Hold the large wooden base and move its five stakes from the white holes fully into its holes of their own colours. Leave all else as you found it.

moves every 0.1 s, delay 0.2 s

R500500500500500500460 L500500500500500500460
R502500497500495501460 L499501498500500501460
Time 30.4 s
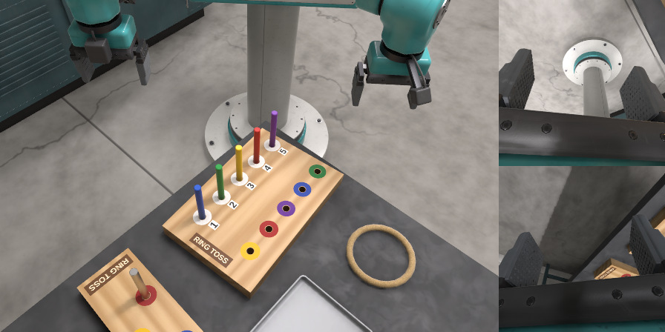C552 R445627399500600501600500492094 L567637393500600501400500509094

R506501492500487502460 L498502496501501504460
R510502487501478504460 L498503494501502506460
R514503482501470506461 L498503493501502508460
R516503479501465506500 L497504490502502510460
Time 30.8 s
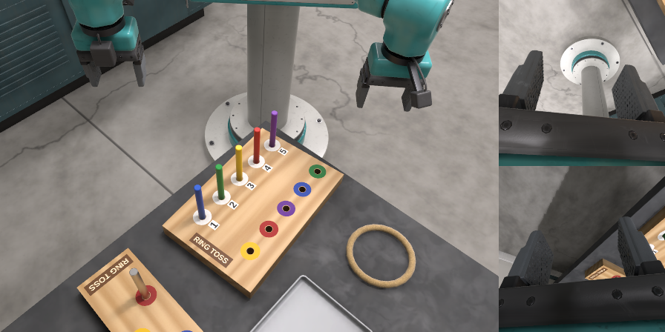C552 R447628396497600501599503511062 L566638391495600502401495510066

R517503477501463506500 L497505488503502512460
R517503477501463507500 L495506487503503514460
R518503477501463507500 L495506485503504515461
R518503477501462507500 L495506485503504516500
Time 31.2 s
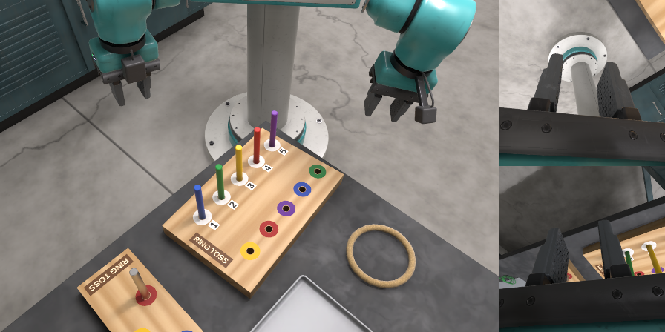C552 R454629386487599499578511562032 L564640386477597506404477513030

R517503477501462507500 L495506485503503517500
R517503477501463507500 L495505484503503517500
R517503476501463506500 L495505484503504516500
R518503476501462506500 L496506484503504516500
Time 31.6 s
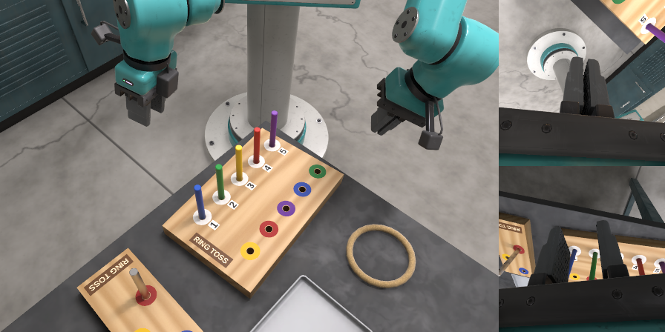C552 R462630375480598491530515594032 L562643379455588513413453516000

R519503476501462507500 L496506485503503517500
R519503476501462507500 L496505485503503517500
R518503477501463506500 L496504485502503516500
R518503476501462506500 L496504486502503515500
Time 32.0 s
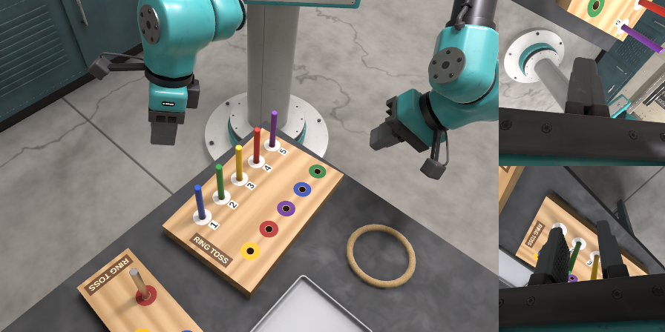C552 R470632365479596481472512595032 L560645373436574520428433517000

R519503476501462507500 L497504488503503513500
R519503477500463507500 L497504489503503511500
R518503478500465506500 L498503491502502509500
R514502482501471505500 L499502493501501507500
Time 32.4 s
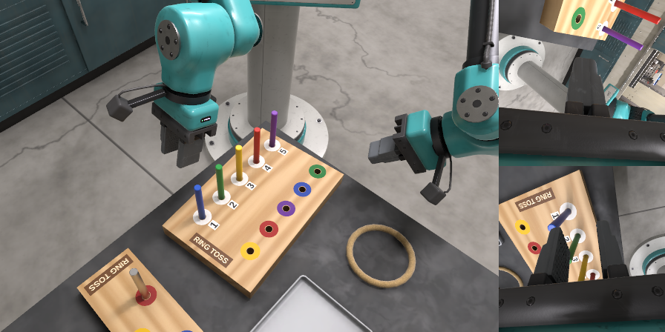C552 R478633354483594472423505564032 L558647367423559526444419517000

R511501487501478504500 L499502495501501506500
R507501493500487502500
hold
R500500499 L500500500500500501500
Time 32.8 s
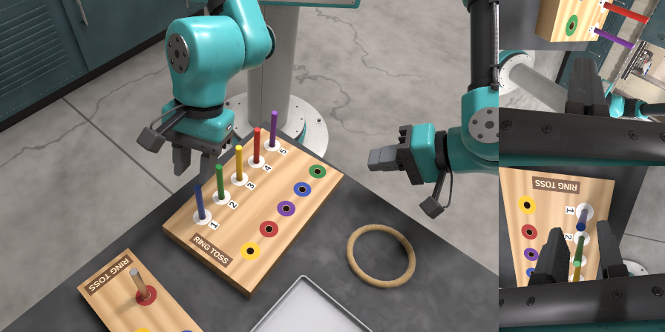C552 R483634348488594468406500535032 L558648365419552528451414517000

hold
hold
R500506502 L496503501
R501515505 L490508503
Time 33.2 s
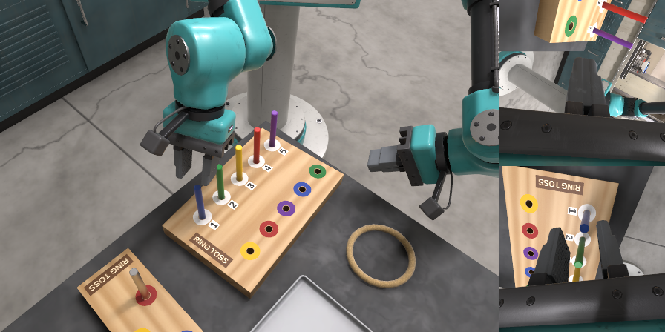C552 R483634348488594468406500534032 L558648365419551528452414517000

R501523505 L482515507
R500525502 L477520509500499500500
R500525500 L477523509
R500521500500500500490 L480523508
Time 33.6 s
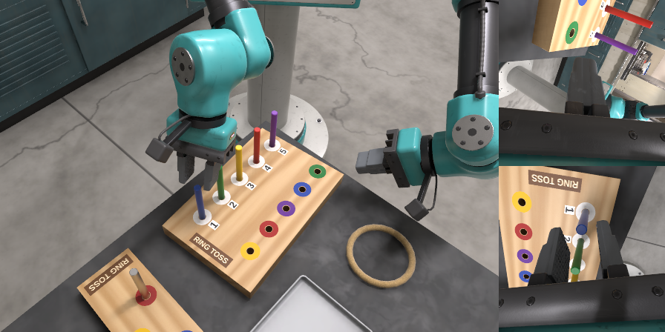C552 R483643349488594468406500534032 L551654367419551528452414516000

R500516500 L486521506
R500511500 L494518503
R500505500 L499512500
R500502500
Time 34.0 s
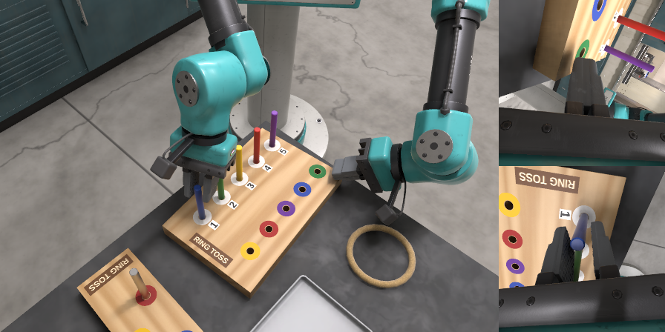C552 R483650349488594468406500534022 L545663370419551528452414516000

L500503500
hold
hold
L500504500
L500505500
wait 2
L500506500
R501500500500500500478 L500507500
hold
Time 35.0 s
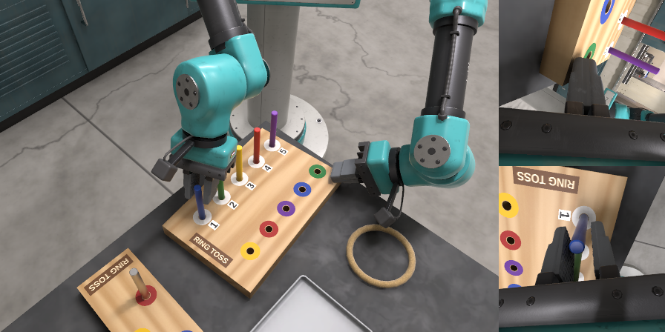C552 R483650349488594468406500534022 L545664370418550528452414516000

hold
hold
R500499499
R500494499
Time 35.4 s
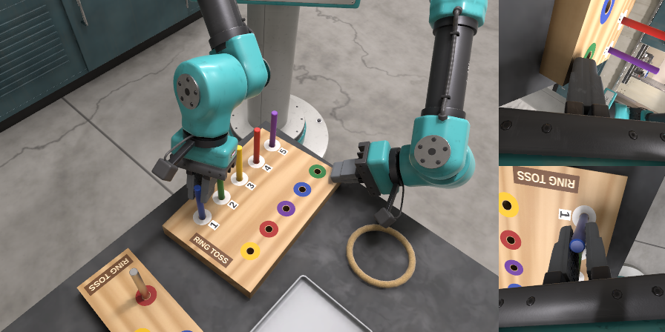C552 R483650349488594468406500534012 L545664370418550528452413516000

R500487500
R500478500
R503473500
R515475499
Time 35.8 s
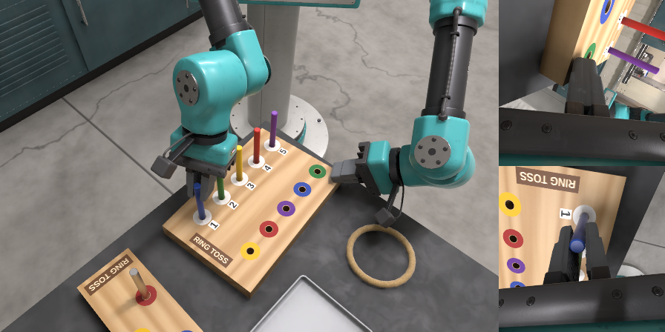C552 R483647349488594468406500534011 L545664370418550528452413516000

R528480500
R539489506
R544496511
R546501516
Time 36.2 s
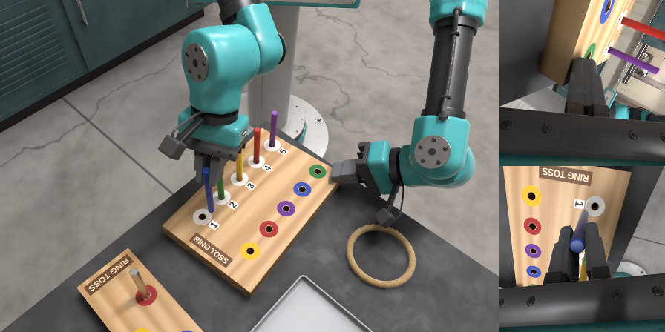C552 R492637349488594468406500534011 L545664370418550528453413516000

R544502520
R542501520
R541502519
R540505517
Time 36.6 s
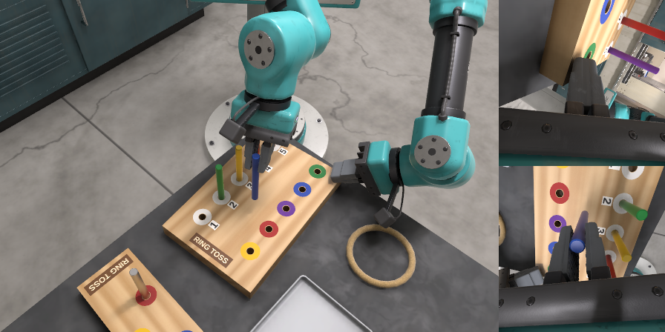C552 R512637357488594468406500534011 L545664370418550528453413516000

R536507513
R525512508
R513514504
R505510502
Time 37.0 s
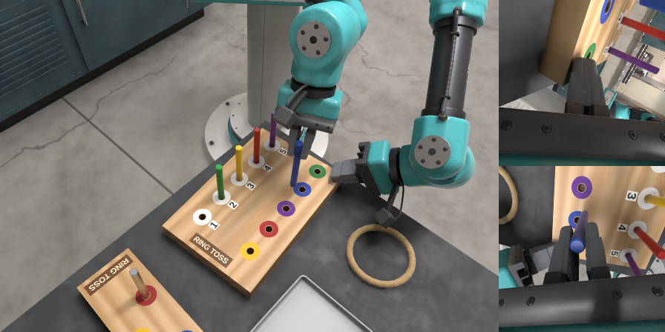C552 R527638363488594468406500534011 L545664370418550528453413516000

hold
hold
hold
R499501499
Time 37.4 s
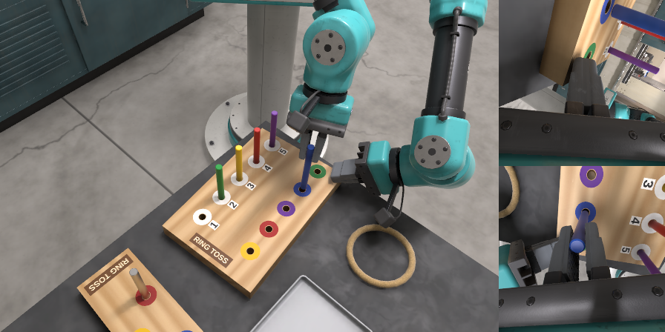C552 R530642364488594468406500534011 L545664370418550528453413516000

R498502499
R499505499
R500507500
R500509500
R500510499
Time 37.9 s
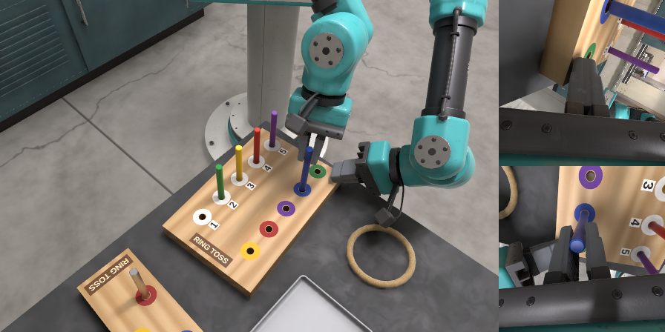C552 R530644364488594468406500534011 L545664370418550528453413516000

R500511499
R500510500
R500509500
R500507500
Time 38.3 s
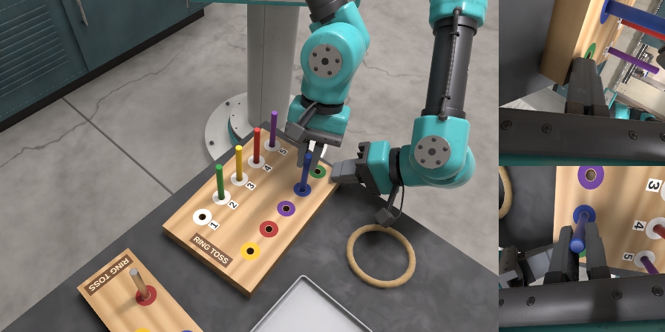C552 R530648364488594468406500534011 L545664370418550528453413516000

hold
R500502499
hold
hold
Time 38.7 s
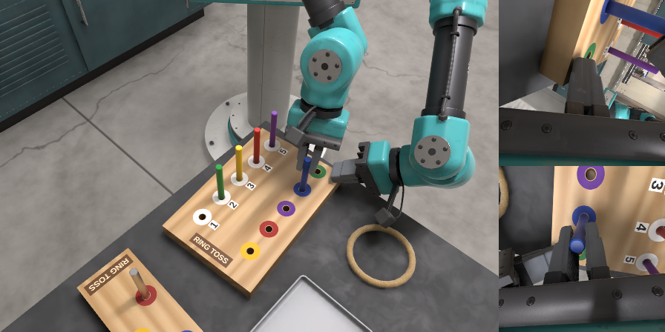C552 R530650364488594468406500534011 L545664370418550528453413516000

R500500500
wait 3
R500500499500500500510
R500500499500500500509
hold
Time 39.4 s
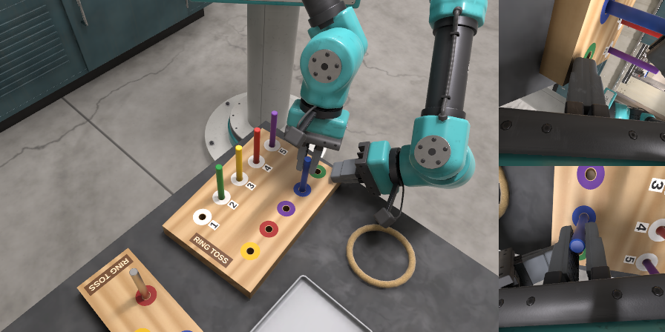C552 R530650364488594468406500534011 L545664370418550528453413516000

hold
R500500500500500500512
R500495500
R500488500
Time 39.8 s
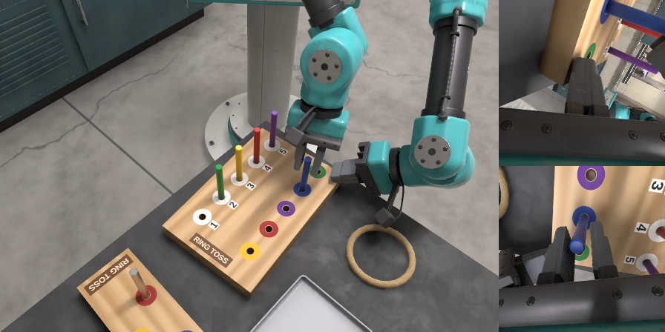C552 R530650364488594468406500534020 L545664370418550528453413516000

R500478500
R499469500
R488469498
R475477497
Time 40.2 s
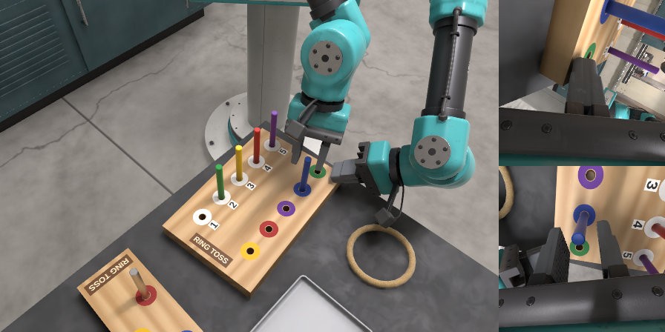C552 R530643364488594468406500534032 L545664370418550528453413516000

R463487495
R459495495
R455500494
R455500494
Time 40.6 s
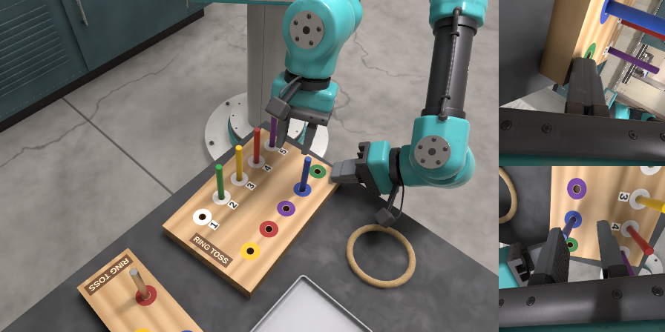C552 R518634362488594468406500534032 L545664370418550528452413516000

R459502495
R461502495
R471505496
R481507497
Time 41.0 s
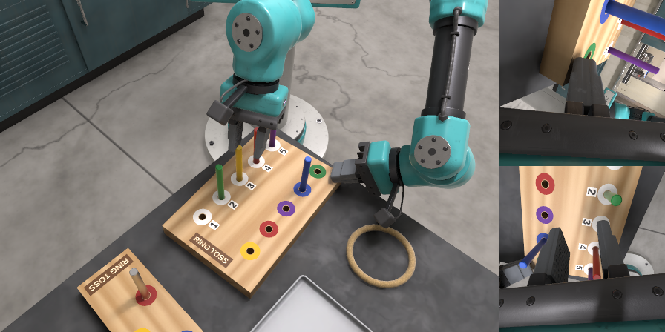C552 R499635361488594468406500534032 L545664370418550528453413516000

R491506499
hold
hold
R501509499
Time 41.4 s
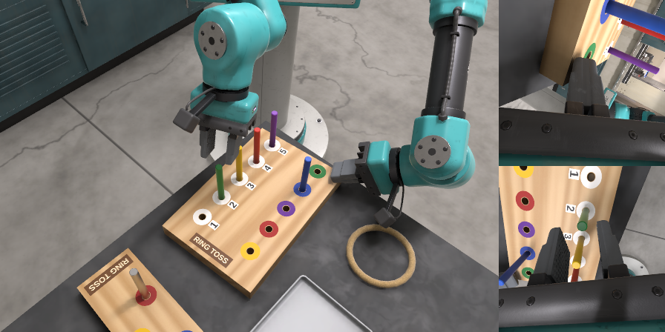C552 R491637360488594468406500534032 L545664370418550528453413516000

R501519499
R500526499
R500527500500500500490
R500522500
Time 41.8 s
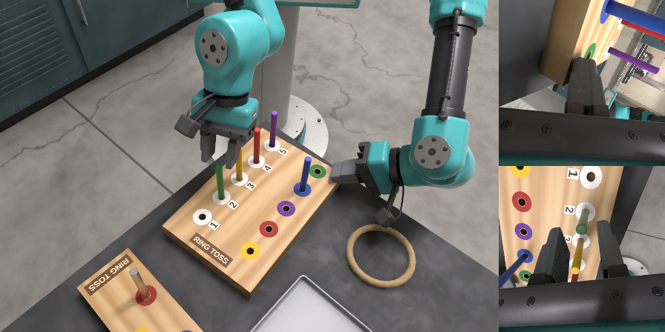C552 R492642360488594468406500534032 L545664370418550528452413516000

R500514500
R500506500
hold
hold
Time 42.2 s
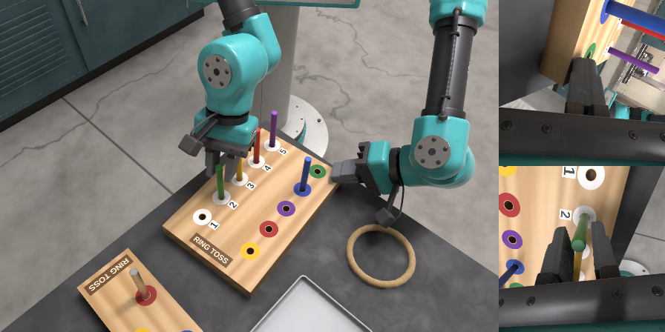C552 R492650360488594468406500534022 L545664370418550528453413516000

R500500499500500500478
hold
hold
hold
hold
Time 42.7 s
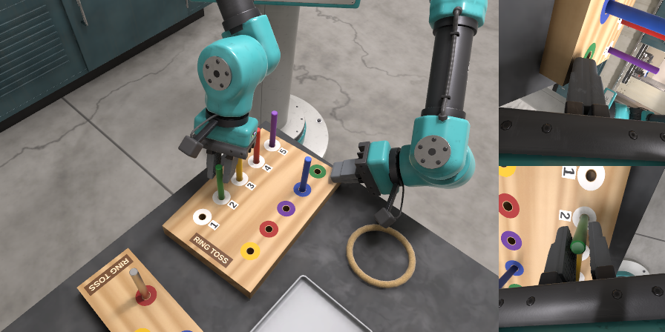C552 R492650360488594468406500534012 L545664370418550528453413516000

hold
R500497500
R500491500
R500483500
R501475500
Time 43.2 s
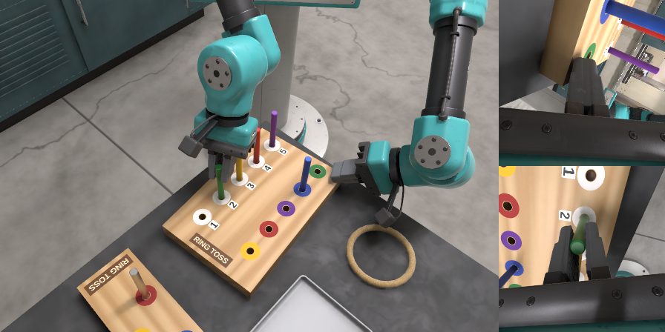C552 R492649360488594468406500534011 L545664370418550528453413516000

R508473500
R522477500
R534485503
R542493511
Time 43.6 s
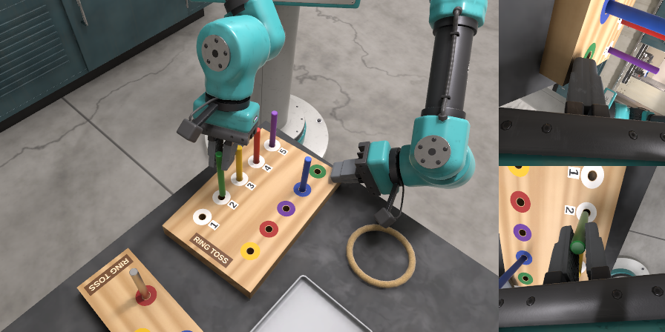C552 R494639360488594468406500534011 L545664370418550528453413516000

R544499518
R543501524
R541502526
R542502524
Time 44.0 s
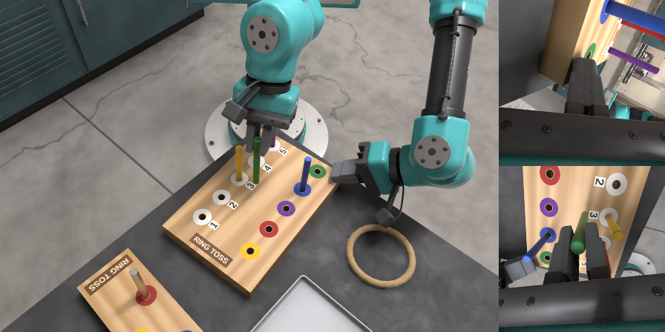C552 R513636365488594468406500534011 L545664370418550528453413516000

R541503517
R540505509
R533509504
R520514501
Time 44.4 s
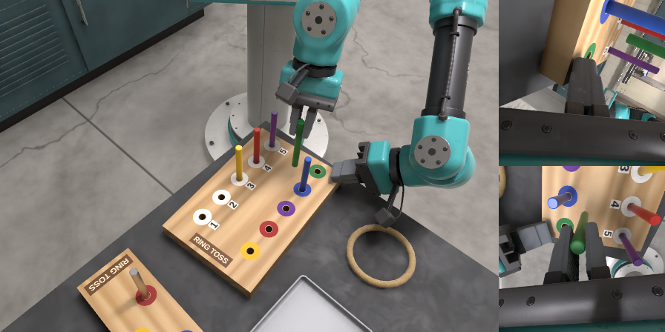C552 R531637374488594468406500534011 L545664370418550528453413516000

R508512499
R503506499
hold
R500500500
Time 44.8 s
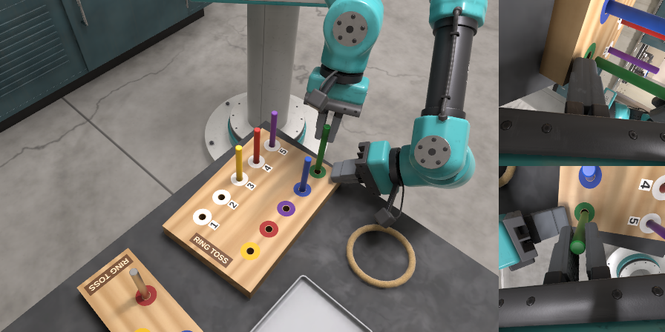C552 R538642374488594468406500534011 L545664370418550528453413516000

hold
R500501500
R499503500
R499505500
R499506500
R500508500
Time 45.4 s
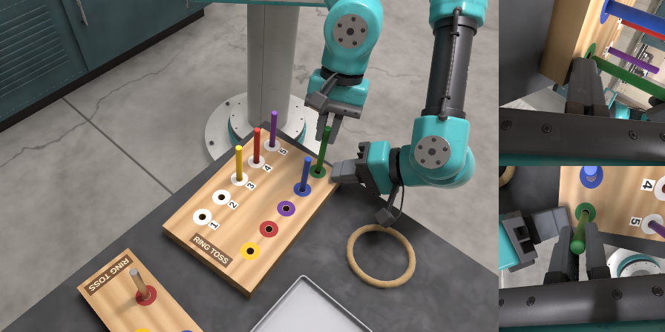C552 R538643374488594468406500534011 L545664370418550528453413516000

R500510499
R500512500
R500511500
R500509500
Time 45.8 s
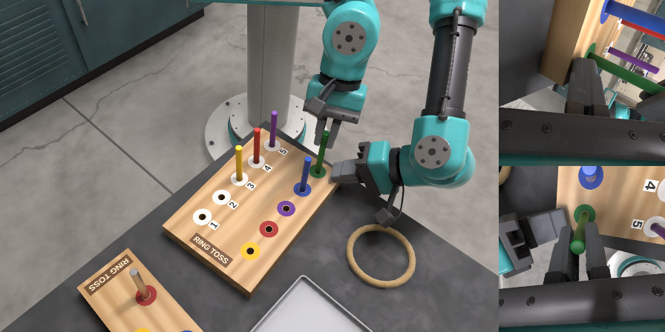C552 R538647374488594468406500534011 L545664370418550528453413516000

R500507500
R500505500
hold
R500503500
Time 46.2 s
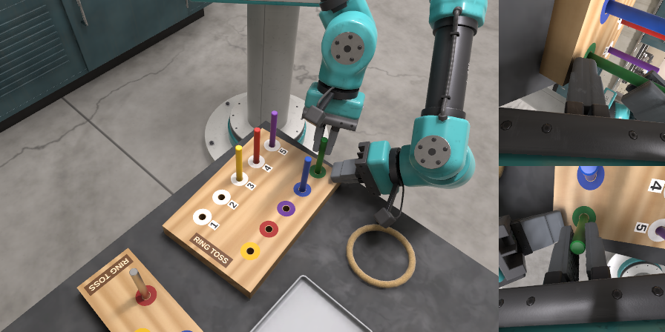C552 R538650374488594468406500534011 L545664370418550528453413516000

hold
hold
R500500500
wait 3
R500500500500500500510
R500500500500500500509
hold
hold
R500498500500500500512
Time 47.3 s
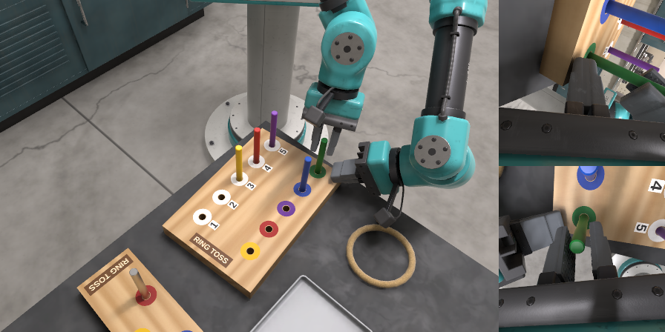C552 R538650374488594468406500534020 L545664370418550528453413516000

R500493500
R500484500
R500473499
R495467499
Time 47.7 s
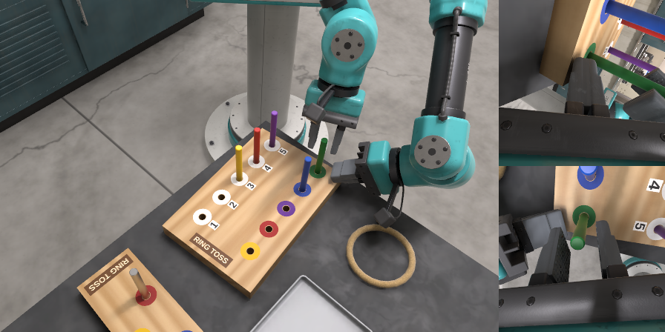C552 R538648374488594468406500534032 L545664370418550528453413516000

R482473498
R468481496
R460492494
R457498494
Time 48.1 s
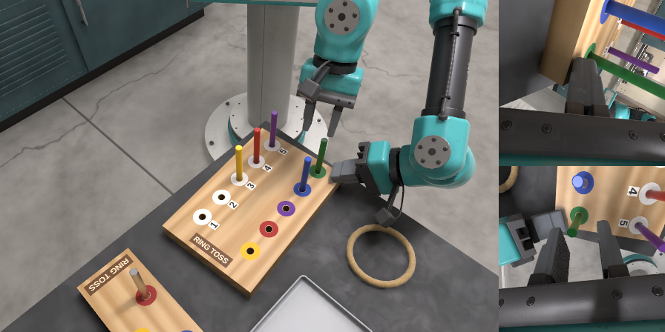C552 R530635374488594468406500534032 L545664370418550528453413516000

R456500495
R457500494
R459502494
R465504495
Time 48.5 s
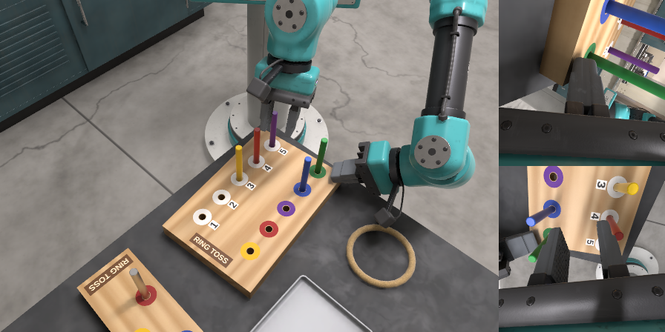C552 R511634372488594468406500534032 L545664370418550528453413516000

R476507497
R486507498
R494504499
hold
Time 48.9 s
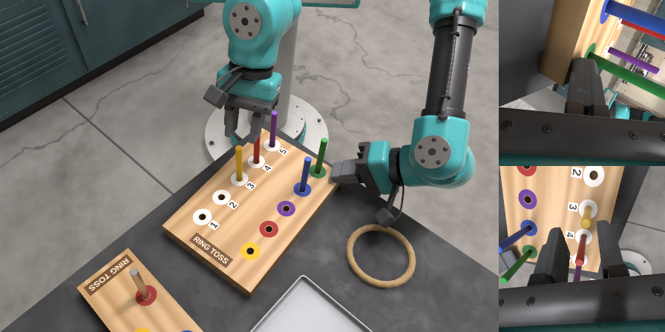C552 R501636370488594468406500534032 L545664370418550528453413516000

hold
R501509500
R502519500
R501526500
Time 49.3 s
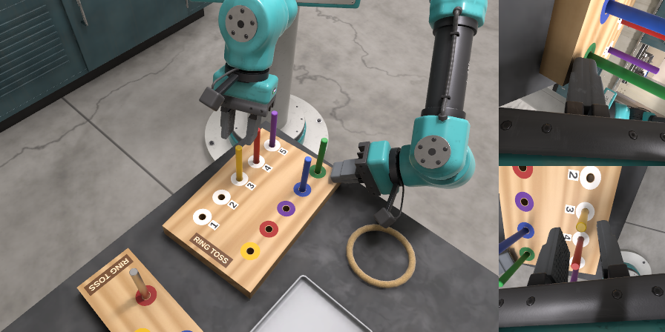C552 R500638370488594468406500534032 L545664370418550528452413516000

R500527500500500500490
R500521500
R500513500
R500506500
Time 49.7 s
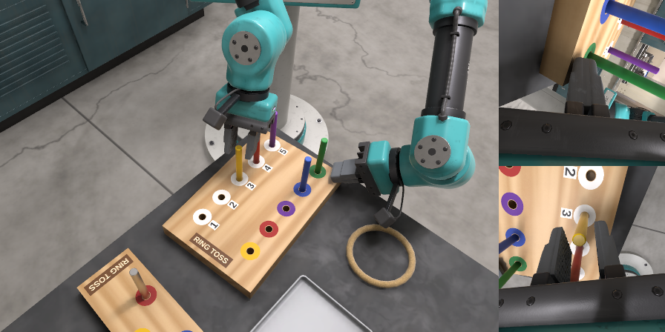C552 R500649370488594468406500534022 L545664370418550528453413516000

hold
hold
R500500500500500500478
hold
hold
